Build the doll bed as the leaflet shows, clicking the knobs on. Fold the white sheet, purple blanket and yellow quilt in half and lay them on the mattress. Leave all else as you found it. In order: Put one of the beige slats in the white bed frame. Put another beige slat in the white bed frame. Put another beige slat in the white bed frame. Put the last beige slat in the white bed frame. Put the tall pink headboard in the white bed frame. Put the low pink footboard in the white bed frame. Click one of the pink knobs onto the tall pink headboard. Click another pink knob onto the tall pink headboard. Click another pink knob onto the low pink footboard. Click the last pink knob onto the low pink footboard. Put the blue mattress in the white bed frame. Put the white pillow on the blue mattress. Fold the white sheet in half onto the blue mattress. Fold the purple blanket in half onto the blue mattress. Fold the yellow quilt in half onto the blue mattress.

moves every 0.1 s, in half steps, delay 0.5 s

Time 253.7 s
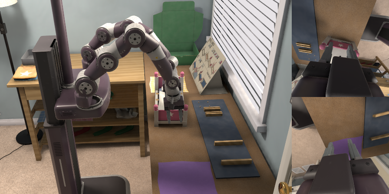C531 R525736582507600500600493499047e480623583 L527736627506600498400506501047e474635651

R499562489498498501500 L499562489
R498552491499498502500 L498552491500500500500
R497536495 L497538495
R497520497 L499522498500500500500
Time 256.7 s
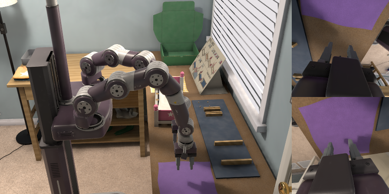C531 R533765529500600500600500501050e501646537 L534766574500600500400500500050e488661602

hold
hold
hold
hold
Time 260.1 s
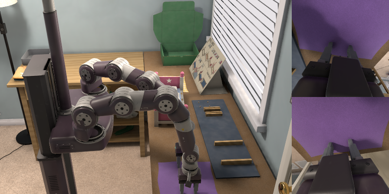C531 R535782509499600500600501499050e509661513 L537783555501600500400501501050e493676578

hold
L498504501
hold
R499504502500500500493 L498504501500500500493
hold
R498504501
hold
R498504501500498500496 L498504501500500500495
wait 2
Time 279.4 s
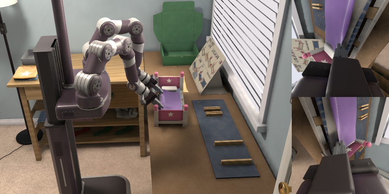C531 R515760657571570500570429500002e460654640 L516761702571571503429571502002e475651701

hold
hold
R496496499 L496496499
R494492498 L494494498
R490492497 L490492497
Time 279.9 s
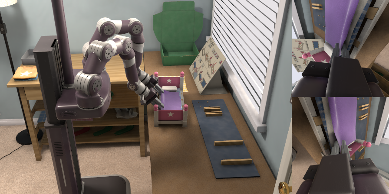C531 R515760657571571499571429500011e460654640 L517761702571571503429571502011e475651701

R488492497 L488490497
R488490499 L488488499
R488488499 L488488499
R486486498 L486486498
R484486498 L482486497
R482484497 L482484497
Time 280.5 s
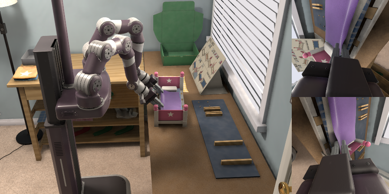C531 R514759657571571500571429500011e460653640 L516760702571571503429571502011e475650701

R482484499 L482486497
R488490499 L488490497
hold
hold
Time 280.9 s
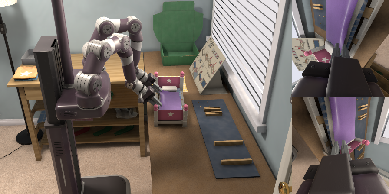C531 R512757657571571500571429500011e458651640 L513758702571571503429571502011e473648701

hold
hold
hold
R502490499501502502500 L498490499504500501500
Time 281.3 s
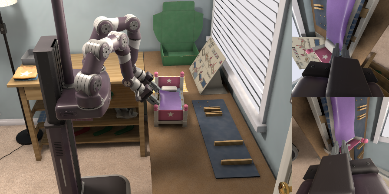C531 R508754657571570500570429500011e455648640 L510755702571571503429571502011e471645701

R506480500505504505500 L499480502507498504500
R510470501506504508500 L503470503510496509500
R510462503508506510500 L506462502511494513500
R507462504509512511500 L507460504509496513500
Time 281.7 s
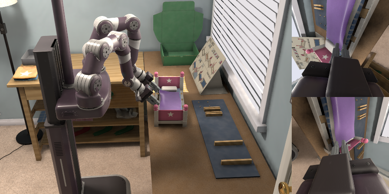C531 R508754657571571499571429500011e455648640 L510755702571571503429571502011e471645701

R507464506514516510539 L507464506507496512539
R506468508516520511500 L506470508505498512500
R506472510518524511500 L507472506503498511500
R504476509518526509500 L504474507502498509500
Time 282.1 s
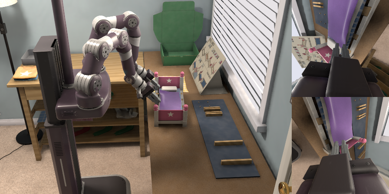C531 R510750658567574500574433496011e456644637 L511751703567574508426567504011e470640698

R504476507518526509500 L504474509502498509500
R504474507518526509500 L504474509501500511500
R504476509518526509500 L504474507501500511500
R504478509516526509500 L504476507502498509500
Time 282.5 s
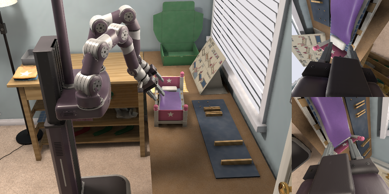C531 R512743660561579500577440479050e457637634 L512744705560579513420560505050e466630694

R502478509516526509500 L504478509500500508500
R501480511516526509500 L501480511500500508500
R501482513516528509500 L499482512500500508500
R501486513517528507500 L499486512500500508500
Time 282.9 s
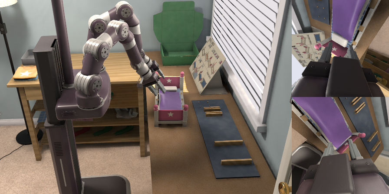C531 R513737662555583499574450456050e458632632 L514738707554583515416553505050e463625692

R499486512515528506500 L501486513500500508500
R499486512514528508500 L499486512500500508500
R501486513514528508500 L499486512500498508500
R501486513514530508500 L498486514500500508500e502492507
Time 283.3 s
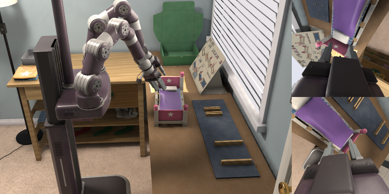C531 R514733664550587499566462436050e458629631 L514734709548586515412548505050e460621692

R499486512514528508500e505498504 L500486515500500508500e508490510
R498486514514528508500e502502501 L501486513498500508500
R498488514512530508500e501504498 L499488512500500506500
R499486512512530508500e501504502 L498486514500500506500
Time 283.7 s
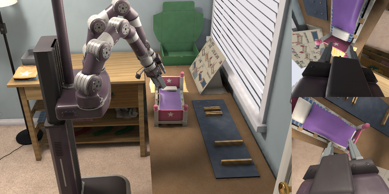C531 R514731668544590499552474419050e459628631 L514732713542589514409542505050e458619693

R499486512512528508500e503502503 L498486514500500508500
R499488510511526507500e503502503 L501486513498500508500
R500490508509524505500e503502505 L499488510498500506500
R498492506505516504500e501502502 L498492506
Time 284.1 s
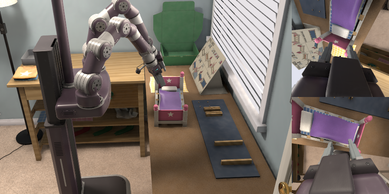C531 R514728671539592499533485407050e460628632 L515729716537592513407536504050e459617694

R497494503503508503500e501502502 L499494504501500502500
R498496499502504501500
L499496498500500500500
hold
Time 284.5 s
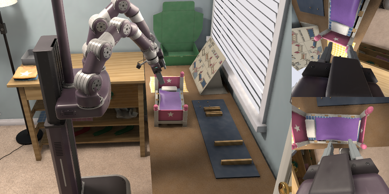C531 R514726674534594499513495401050e460629632 L515727719531594513405531504050e458616696

hold
hold
B501506500
B504515500
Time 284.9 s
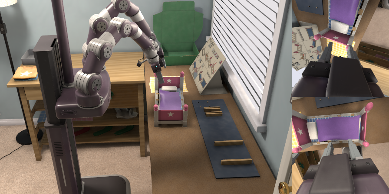C531 R514725675533595499506497400050e461629633 L515726720530595513405530504050e458616696

B507526500
B510536500
B513545499
B515552499
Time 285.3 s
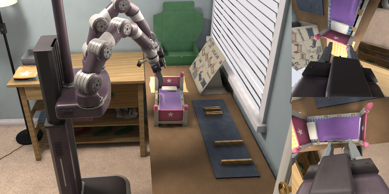C531 R514725675533595499507497400050e461629633 L515726720530594513405530504050e458616696

B515557499
B516560500
B517563500
B517561499
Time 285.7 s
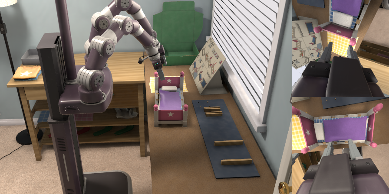C531 R517725687533595499507497400050e463629643 L518726733530594513405530504050e460616707

B516560499
B515556499
B514549499
B511541500
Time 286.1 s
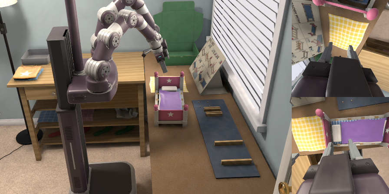C531 R522725714533595499506497400050e468629668 L523726759530594513405530504050e465616732

B509533500
B506522500
B503511500
hold
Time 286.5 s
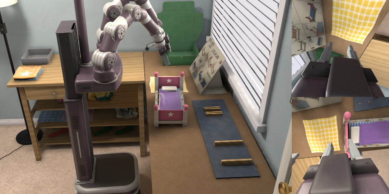C531 R527725740533595499506497400050e473629694 L528726785530595512405530505050e471616758

hold
hold
hold
hold
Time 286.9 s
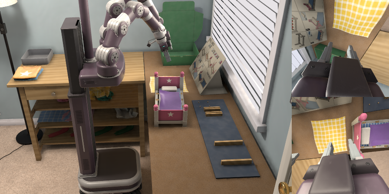C531 R530725752533595499506497400050e476628709 L531726798530595512405530505050e474616773

R500502500502504501500 L498502499
R499504496506510502500 L497504495498498501500
R499508496507518504500 L497508495497498503500
R501512498507526504500 L499512498497500503500
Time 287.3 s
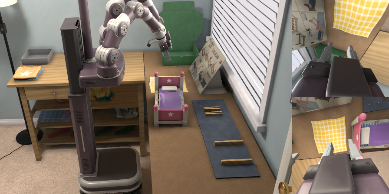C531 R530725751533595499506497400050e476629710 L531726797530594513405530505050e474616774

R500514500509530505500 L500516500497500503500
R498516499511530505500 L500516500497500503500
R498516499509530505500 L499516498497500503500
R498516499509532505500 L499514498497500503500
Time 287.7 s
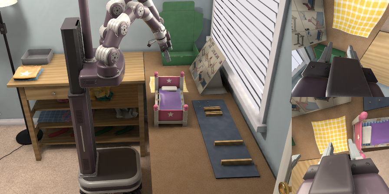C531 R530726752532595500501499400050e476629710 L531727797529595512404529503050e474616774

R499516498509532505500 L498514499497502503500
R499516498509532505500 L500516500497502503500
R498516499509532505500 L500516500497500503500
R500516500509530505500 L499514498497500503500
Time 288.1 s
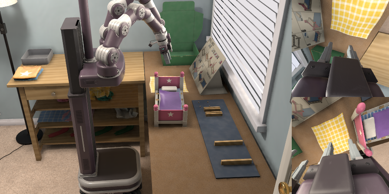C531 R530730752528596499478506403050e478632711 L531731797526596509404526503050e477619776

R501516498509530505500 L499514498497500503500
R499516498507532504500 L500516500498500506500
R498516499507532504500 L500516500498500506500
R498516499507532504500 L501516498
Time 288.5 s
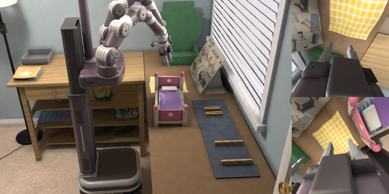C531 R530734752524597499455510412050e480635712 L531735798524597507403524503050e480621777

R499518498507532506500 L501516498497500503500
R499518498507532506500 L498516499496500505500
R501518498507532506500 L498518499498500506500
R498520499507532506500 L499520498498500506500
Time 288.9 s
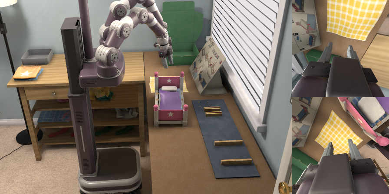C531 R531738753521598499434513426050e482638713 L532739798520598505402520503050e483625779

R498522499507532506500 L501520498498500506500
R499524498505530505500 L498522499498500506500
R501522498504530507500 L498522499498500506500
R501522498504532507500 L499522498498500508500
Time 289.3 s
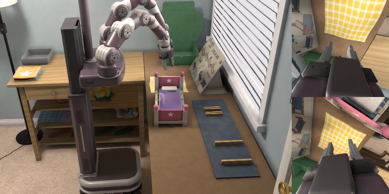C531 R531742753516599499418513445050e484641714 L532743798516599503401516502050e485628780

R499524498504532507500 L499522498498500508500
R499524498502530507500 L500524500500500506500
R499524498502528507500 L500524500500500506500
R499528498503524505500 L499526498500500506500
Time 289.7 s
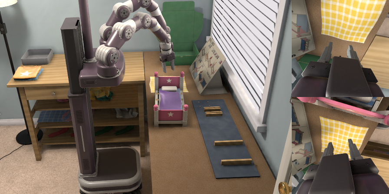C531 R531747753512599499406511467050e486646715 L532748798512599501401512502050e489632781

R500534500503518505500 L499532498501500504500
R499538498501510504500 L501536498501500504500
R499536498501504504500 L501536498
R499532498 L499532498499500502500
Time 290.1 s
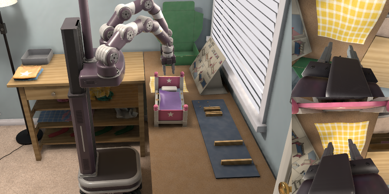C531 R531753753506600499401505490050e489651715 L532754798506600500400506502050e492638783

R499522498499500502500 L499522498499500502500
R498514499 L498514499
hold
R499500498
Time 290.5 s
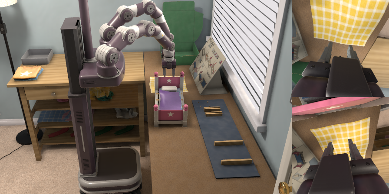C531 R531761753501600500400501502050e492658716 L532762798501600500400501502050e496644783

hold
hold
L499498498
hold
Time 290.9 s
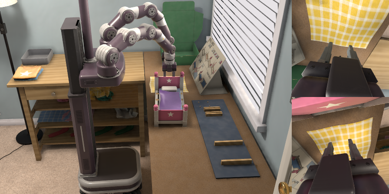C531 R531766753500600499400500502050e493664717 L532767798500600500400500502050e498649784

hold
R497504497 L499504498
R497514497502500501500 L497514497
R497524497 L497524497
R499532498 L496530499
R497538497500498500500 L496536499
R497538497 L497538497
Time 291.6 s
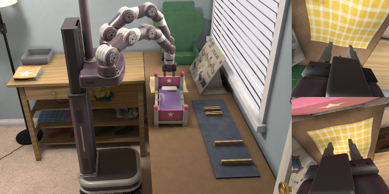C531 R531766753500600500400500502050e493664717 L532767798500600500400500502050e498650784

R497536497 L495536496502500501500
R497530497 L497530497
R497520495 L497520497
R497510497 L496510499
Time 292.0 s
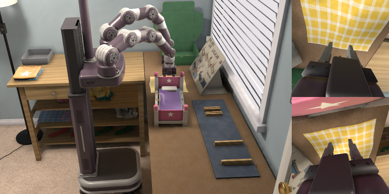C531 R531772753499600500400499502050e494668717 L532773798500600500400500502050e499654785

R497504497
hold
L499498498
hold
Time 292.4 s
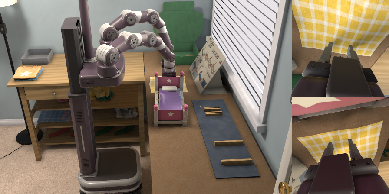C531 R531780753499600500400499502050e494675717 L532781798499600500400499502050e501661785

hold
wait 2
R498500499
R498502499 L499500498
R499504498 L499504498
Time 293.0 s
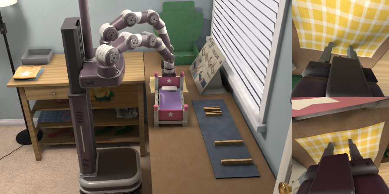C531 R531781753499600500400499502050e494676717 L531782798500600500400500502050e502662785

R499504498 L498504499
R499506498 L500502500
R499506498 L499502498
R499508498 L499504498
hold
R499506498
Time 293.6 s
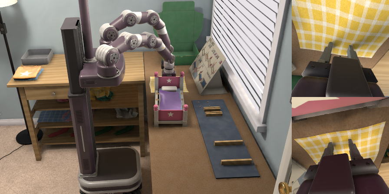C531 R531782753499600500400499502050e494677718 L531783798500600500400500502050e502663785

R499506498502500501500
R499504498
hold
hold
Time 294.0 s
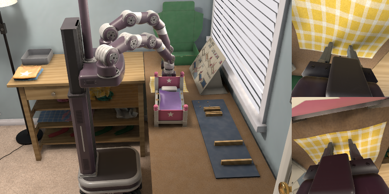C531 R531782753500600500400500502050e494678718 L531783798500600500400500502050e502663785

hold
L498504499500500500500
hold
R499506498500500500493 L499504498500500500493
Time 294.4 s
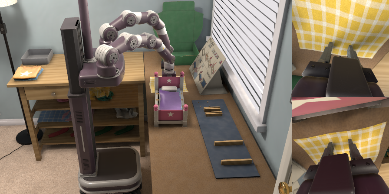C531 R531782753499600500400499502050e494678717 L531783798500600500400500502050e502663785

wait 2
R497504497
R497504497500500500495 L498502499500500500496
R499506498
L499504498
hold
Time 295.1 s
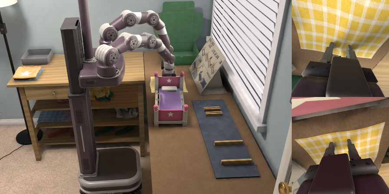C531 R531782753499600500400499502043e494678717 L531783798500600501400500502044e502663785

R499504498502500501494 L498504499500500500493
hold
R499504498500500500500
R497506497
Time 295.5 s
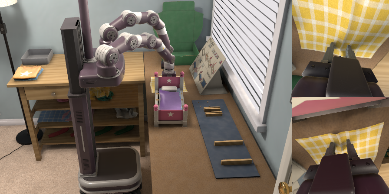C531 R531782753499600500400499502039e494678718 L531783798501600500400501502040e502663785

R497506497500500500493 L499504498500500500493
hold
hold
hold
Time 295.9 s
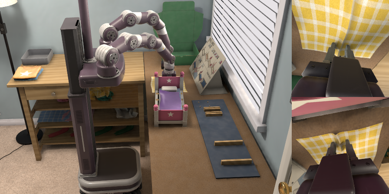C531 R531782753499600501400499502033e494678717 L531783798500600500400500502034e502663785

R499504498500500500492 L498502499500500500492
hold
R499506498 L499504498
hold
R499506498502500501493 L498504499500500500493
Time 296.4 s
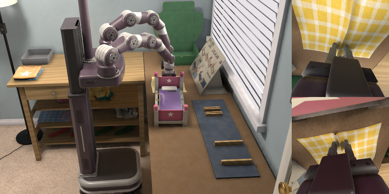C531 R531782753499600500400499502027e494678717 L532783798500600501400500502027e502663785

R499504498
hold
hold
R499506498500500500495 L499504498500500500495
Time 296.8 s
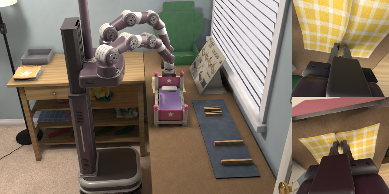C531 R531782753499600500400499502019e494678718 L532783798501600501400501502019e502663785

hold
hold
hold
R497506497500500500495
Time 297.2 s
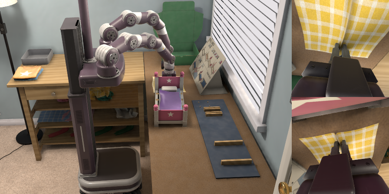C531 R531782753499600501400499502013e494678717 L532783798500600500400500502013e502663785

hold
hold
R497504497
L499502498
R497506497
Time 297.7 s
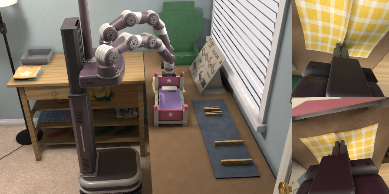C531 R531782753499600500400499502006e494678717 L531783798500600501400500502007e502663785

L499504498500500500495
hold
hold
hold
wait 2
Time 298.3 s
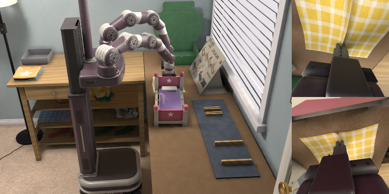C531 R531782753500600500400500501002e494678717 L531783798500600501400500502007e502663785

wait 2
R497498497 L497496497498498499500
R497490497 L497488497
R499474498501500498500 L498472499
R499462498 L496460499
R497456497499500498500 L499456498501500498500
R497454497 L499456498
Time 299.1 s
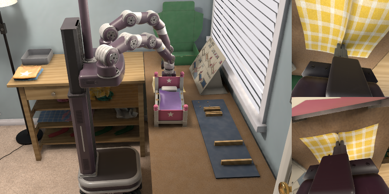C531 R531782753500600500400500501002e494678717 L532783798500600501400500502002e502663785

R498454499 L499456498
R498456499501500498500 L498456499499500498500
R499456498 L498456499
R499456498 L499454498
